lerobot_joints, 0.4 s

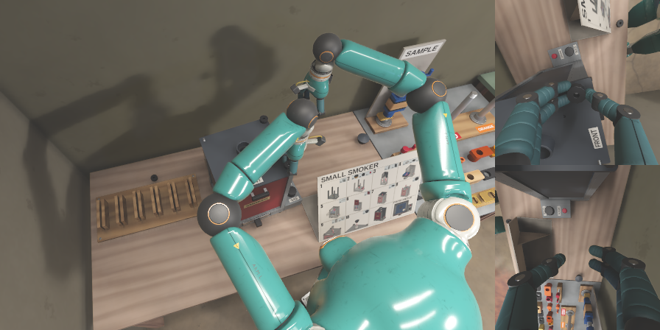R joints 115 64 -72 79 105 -105 55, 537 -237 386, 1 0 -100, 98 -22 1, 35, tips 0 -27 145, 12 25 147, -12 25 147. L joints 120 29 -67 83 -75 100 -132, 433 -65 349, 0 0 -100, -83 56 0, 19, tips 0 18 145, 12 -17 146, -12 -17 146. Torso joints 452. Base. Camera 154 310 1109, 40 -31 -86, -60 -80 1
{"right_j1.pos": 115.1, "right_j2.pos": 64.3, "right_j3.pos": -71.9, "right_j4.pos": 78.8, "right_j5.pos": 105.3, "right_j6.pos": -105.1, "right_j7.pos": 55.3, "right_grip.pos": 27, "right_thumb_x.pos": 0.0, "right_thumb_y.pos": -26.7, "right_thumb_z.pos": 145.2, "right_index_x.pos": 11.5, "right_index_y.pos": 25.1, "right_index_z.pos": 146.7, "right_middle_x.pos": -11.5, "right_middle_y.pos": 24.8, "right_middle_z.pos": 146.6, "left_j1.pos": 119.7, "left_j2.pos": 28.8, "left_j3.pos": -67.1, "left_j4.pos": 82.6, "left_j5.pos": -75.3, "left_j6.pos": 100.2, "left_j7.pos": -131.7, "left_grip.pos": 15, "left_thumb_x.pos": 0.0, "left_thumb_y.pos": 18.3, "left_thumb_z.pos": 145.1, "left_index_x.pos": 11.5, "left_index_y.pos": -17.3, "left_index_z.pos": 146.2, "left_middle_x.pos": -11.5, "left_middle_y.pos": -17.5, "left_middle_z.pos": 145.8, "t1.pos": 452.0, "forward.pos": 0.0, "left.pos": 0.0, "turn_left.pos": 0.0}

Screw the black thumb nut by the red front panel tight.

{"right_j1.pos": 115.1, "right_j2.pos": 64.3, "right_j3.pos": -71.9, "right_j4.pos": 78.7, "right_j5.pos": 105.3, "right_j6.pos": -105.1, "right_j7.pos": 55.3, "right_grip.pos": 28, "right_thumb_x.pos": 0.0, "right_thumb_y.pos": -26.4, "right_thumb_z.pos": 145.1, "right_index_x.pos": 11.5, "right_index_y.pos": 24.9, "right_index_z.pos": 146.8, "right_middle_x.pos": -11.5, "right_middle_y.pos": 24.9, "right_middle_z.pos": 146.5, "left_j1.pos": 118.3, "left_j2.pos": 27.9, "left_j3.pos": -64.9, "left_j4.pos": 82.2, "left_j5.pos": -77.2, "left_j6.pos": 102.1, "left_j7.pos": -159.8, "left_grip.pos": 13, "left_thumb_x.pos": 0.0, "left_thumb_y.pos": 17.6, "left_thumb_z.pos": 144.9, "left_index_x.pos": 11.5, "left_index_y.pos": -17.1, "left_index_z.pos": 146.1, "left_middle_x.pos": -11.5, "left_middle_y.pos": -17.4, "left_middle_z.pos": 145.8, "t1.pos": 452.0, "forward.pos": -0.1, "left.pos": -0.1, "turn_left.pos": 0.0}
